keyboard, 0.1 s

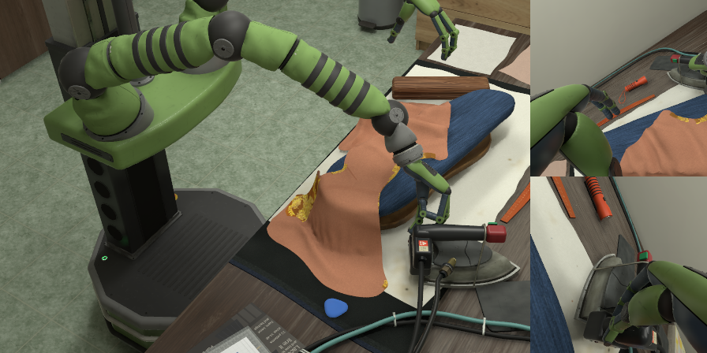R 259 1111 1079, -20 88 -44, 93 3 -36, 7, tips 16 23 147, 16 56 143, 6 34 77. L 295 880 1447, 0 100 0, -82 0 57, 118, tips 15 27 141, 23 -110 144, 6 -110 144. Camera 1199, -5 66 75, 100 7 0

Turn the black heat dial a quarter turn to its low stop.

R> a1 s1 q4 x7 thumb -1 -6 0 index -1 5 2
